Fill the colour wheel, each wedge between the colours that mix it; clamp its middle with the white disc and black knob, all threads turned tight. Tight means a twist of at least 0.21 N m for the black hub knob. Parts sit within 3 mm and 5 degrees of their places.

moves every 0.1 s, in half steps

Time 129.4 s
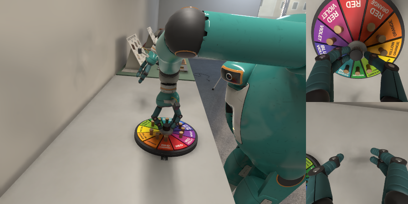C524 R489579497453588496490500600063t500459645i512540646m488540646e574518547 L519601422502600502409503460032t500525646i512477646m488476646e519509354

L502502499498386501500
L502500499498404501500
L500500500500428500500
L500498500500460500500
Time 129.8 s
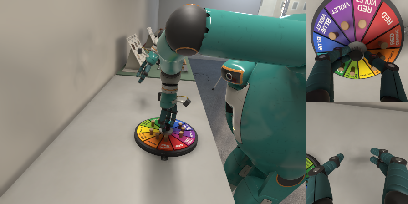C524 R489579497453588496490500600063t500459645i512540646m488540646e574518547 L519601422500600503457503410032t500525646i512477646m488476646e519508354

hold
L500500500500498500500
hold
Lt500496500i500503500m500504500
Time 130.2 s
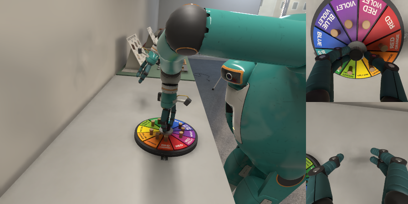C524 R489579497453588496490500600063t500459645i512540646m488540646e574518547 L519601422500600503463503407032t500525646i512477646m488476646e519508354

L500500500500506500500t500495500i500504500
L500500500500516500500t500495500m500505500
L500500500500536500500t500495500i500499500m500499500
L500500500500558500500t500497499i500502500m500502500
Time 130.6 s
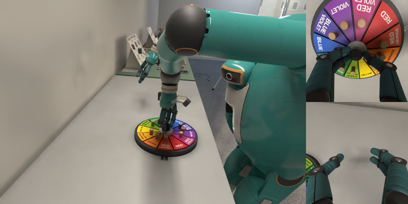C524 R489579497453588496490500600063t500459645i512540646m488540646e574518547 L519601422501600503451503413026t500522646i512478646m488479647e519508354

L498500501502586499500t500494498i500505499m500505499
L499500503502606499500t500491496i500508498m500509497e499502503
L499500503502616499500t500490496m500509497
L499500503502618499500t500489496i500508498m500510497
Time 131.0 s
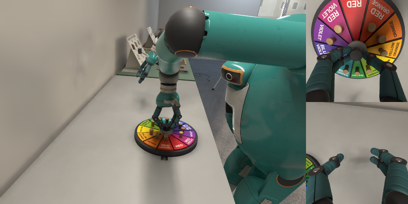C524 R489579497453588496490500600063t500459645i512540646m488540646e574518547 L519601422503600502402503479023t500520645i512480646m488480646e519509354

L501500502502618499500
L501500502502618499500e500500509
L501500502502620499500m500509498
L500500500502618499500
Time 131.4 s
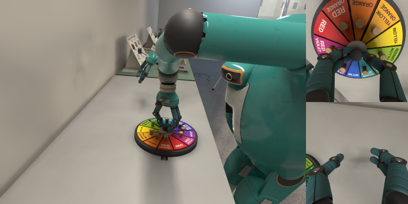C524 R489579497453588496490500600063t500459645i512540646m488540646e574518547 L519601423503600499421503562023t500520645i512480646m488480647e519510356

L502500499502618499500
L502500499502618499500
L502500499502618499500e501496506
L502500499502618499500
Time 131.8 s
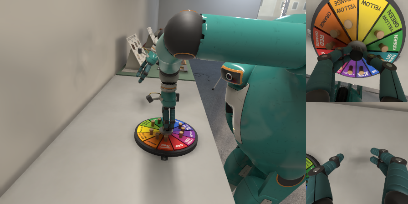C524 R489579497453588496490500600063t500459645i512540646m488540646e574518547 L519601423502600497498503600023t500520645i512480646m488480647e519510357

L501500497503620501500
L501500497502618499500
L501500497502618499500
L501500497502618499500e499494498
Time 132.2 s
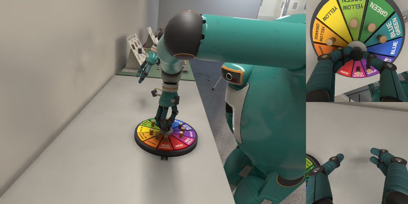C524 R489579497453588496490500600063t500459645i512540646m488540646e574518547 L519601423499600498575502566023t500521645i512481646m488481647e519511357

L501500497502620499500
L499500498502620499500
L498500496502618499500
L498500496502618499500e501494493
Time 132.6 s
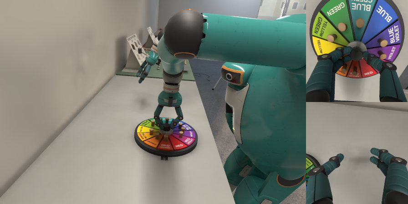C524 R489579497453588496490500600063t500459645i512540646m488540646e574518547 L520601423498600499600502494023t500521645i512481646m488481647e519510356

L498500496502618499500
L498500496502618499500
L497500497501618497500
L497500499501612497500e501496497
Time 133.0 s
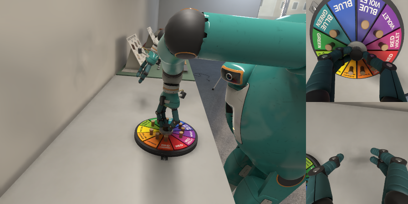C524 R489579497453588496490500600063t500459645i512540646m488540646e574518547 L520601422499600502550502413023t500520645i512481646m488481647e519510354

L497500499502592499500
L497500499502566499500
L499500498500536500500
hold
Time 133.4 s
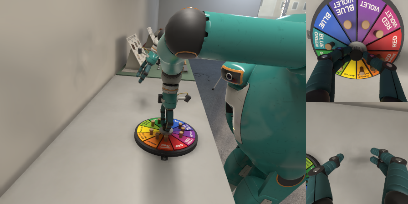C524 R489579497453588496490500600063t500459645i512540646m488540646e574518547 L519601422499600503511503401023t500520645i512480646m488480647e519509354

hold
L500500500500494500500t500492498i500505499m500506498
L500500500500484500500t500497499i500502499m500502499
L500500500500464500500t500501500i500499500m500499500
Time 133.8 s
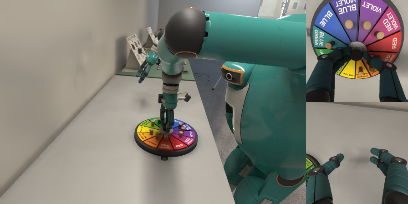C524 R489579497453588496490500600063t500459645i512540646m488540646e574518547 L519601422499600503519503402024t500521646i512480646m488480647e519509354

L500500500498442501500t500502500i500498500m500498500
L500500500498416501500t500503500i500497500m500497500
L501500502498394501500i500497500e500498509
L501500502498384501500t500502500
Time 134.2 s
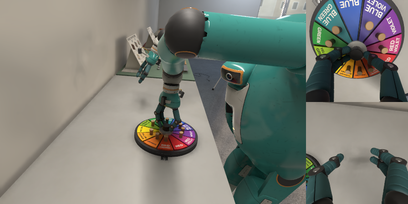C524 R489579497453588496490500600063t500459645i512540646m488540646e574518547 L519601422498600501576502435030t500524646i512477647m488477647e519509355

L501500502498384501500i500499500m500499500
L501500502498382501500
L501500502498382501500e499500507
L499500503498382501500
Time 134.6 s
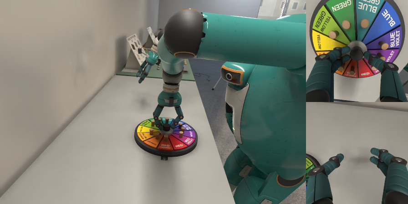C524 R489579497453588496490500600063t500459645i512540646m488540646e574518547 L519602423498600498599502517031t500525646i512476647m488476647e519510356

L499500503498382501500
L498500501498382501500
L498500501498384501500e501498502
L498500501498384501500
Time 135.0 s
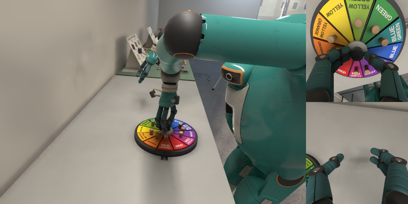C524 R489579497453588496490500600063t500459645i512540646m488540646e574518547 L519602423500600497559502581031t500525646i512476647m488476647e519510357

L498500501499382503500
L500500500498382501500
L500500500498384501500
L497500499498382501500e501494497
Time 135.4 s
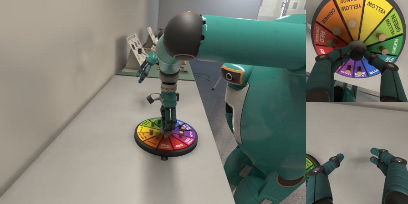C524 R489579497453588496490500600063t500459645i512540646m488540646e574518547 L519601423502600498476503597032t500525646i512476647m488476647e519511356

L497500499498382501500
L499498498498382501500
L501500497498384501500
L499500498498382501500
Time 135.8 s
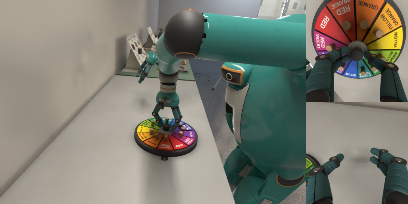C524 R489579497453588496490500600063t500459645i512540646m488540646e574518547 L519601422503600500406503534032t500525646i512476647m488476647e519510355

L499500498498382501500
L501500497498382501500e499492498
L502500499498382501500
L502500499498384501500
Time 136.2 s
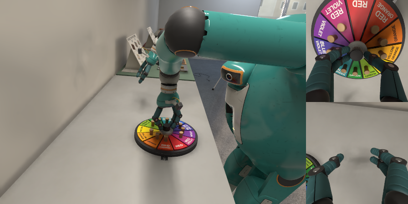C524 R489579497453588496490500600063t500459645i512540646m488540646e574518547 L519601422502600502409503458032t500525646i512476647m488476647e519509354

L500500500498386501500
L500500500497404499500
L502500499499428498500
L502500499500460500500e501494502
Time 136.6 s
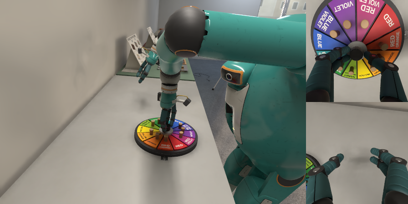C524 R489579497453588496490500600063t500459645i512540646m488540646e574518547 L519601422501600503458503409032t500525646i512476647m488476647e519509354

hold
hold
hold
L500500500500506500500t500495500i500504500m500505500
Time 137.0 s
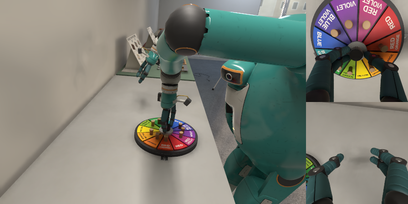C524 R489579497453588496490500600063t500459645i512540646m488540646e574518547 L519601422501600503464503407032t500525646i512476647m488476647e519508354

L498500501500514500500i500505500m500506500
L498500501500536500500t500495500
L500500500502558499500t500499500i500501500m500502500
L500500500502584499500t500495498i500504499m500504498
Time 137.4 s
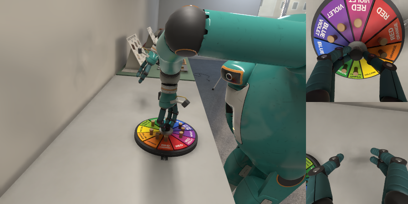C524 R489579497453588496490500600063t500459645i512540646m488540646e574518547 L519601422501600503435503424026t500522646i512479647m488479647e519508354

L498500501502606499500t500490496i500506497m500507497
L498502501502618499500t500491497i500506498m500506498e501502506
L500500500502618499500m500507498
L501500502502618499500t500491497i500507498m500508498
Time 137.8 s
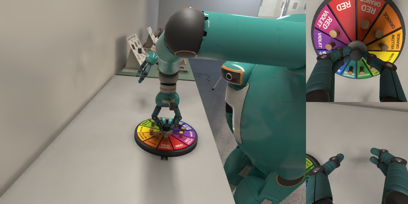C524 R489579497453588496490500600063t500459645i512540646m488540646e574518547 L519602423503600501400503500025t500521645i512479646m488479647e519509355

L501500502502618499500t500490496m500509497
L500500500502618499500t500489496i500508498
L500500500502618499500e501498506
L500500500502618499500i500507498
